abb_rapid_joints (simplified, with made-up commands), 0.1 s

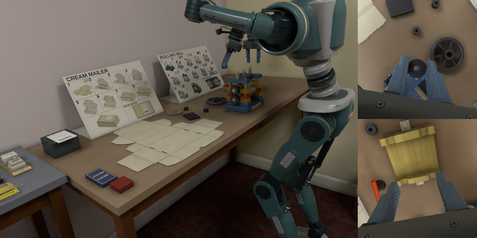R joints 103 62 -107 106 -86 83 -47, 443 -304 183, 0 0 -100, -100 0 0, 54. L joints 110 22 -102 123 -95 94 -45, 382 84 237, 35 25 -90, 59 -81 0, 25. Torso joints 420. Base. Camera -399 1211 471, 67 -66 -34, -73 -68 -10
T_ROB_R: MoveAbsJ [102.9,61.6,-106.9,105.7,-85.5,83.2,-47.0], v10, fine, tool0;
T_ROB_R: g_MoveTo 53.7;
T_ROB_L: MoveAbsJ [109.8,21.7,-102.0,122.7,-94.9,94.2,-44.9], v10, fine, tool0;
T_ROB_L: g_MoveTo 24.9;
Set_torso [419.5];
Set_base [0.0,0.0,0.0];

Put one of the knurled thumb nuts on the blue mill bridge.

T_ROB_R: MoveAbsJ [100.8,62.3,-107.5,103.7,-87.2,81.3,-49.5], v200, fine, tool0;
T_ROB_L: MoveAbsJ [110.9,16.0,-98.3,127.0,-87.0,98.4,-28.5], v300, fine, tool0;
T_ROB_L: g_MoveTo 0.0;
Set_base [-0.1,0.2,0.0];
